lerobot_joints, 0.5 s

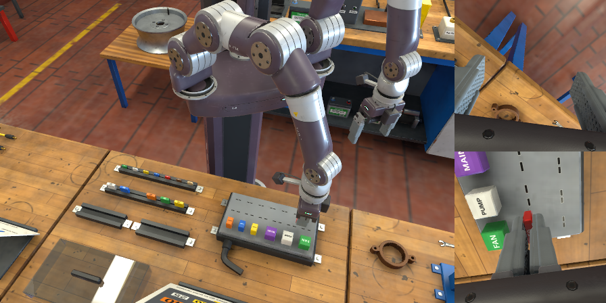R joints -26 46 25 80 -1 30 -29, 456 4 93, 0 -1 -100, -83 55 0, 8. L joints 14 3 31 123 0 24 -14, 318 253 216, 0 0 -100, 0 100 0, 94. Torso joints 830. Base. Camera 816 -319 855, -64 20 -74, 29 96 0
{"right_j1.pos": -26.2, "right_j2.pos": 45.7, "right_j3.pos": 24.7, "right_j4.pos": 79.8, "right_j5.pos": -0.9, "right_j6.pos": 30.1, "right_j7.pos": -29.4, "right_grip.pos": 8, "left_j1.pos": 13.8, "left_j2.pos": 2.6, "left_j3.pos": 31.3, "left_j4.pos": 122.6, "left_j5.pos": -0.1, "left_j6.pos": 23.5, "left_j7.pos": -13.7, "left_grip.pos": 100, "t1.pos": 830.0, "forward.pos": 0.0, "left.pos": 0.0, "turn_left.pos": 0.0}

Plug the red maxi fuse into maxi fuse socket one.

{"right_j1.pos": -27.0, "right_j2.pos": 47.9, "right_j3.pos": 23.6, "right_j4.pos": 77.0, "right_j5.pos": -0.6, "right_j6.pos": 31.4, "right_j7.pos": -28.9, "right_grip.pos": 0, "left_j1.pos": 13.9, "left_j2.pos": 2.6, "left_j3.pos": 31.3, "left_j4.pos": 122.6, "left_j5.pos": 0.0, "left_j6.pos": 23.6, "left_j7.pos": -13.9, "left_grip.pos": 100, "t1.pos": 830.0, "forward.pos": 0.0, "left.pos": 0.0, "turn_left.pos": 0.0}
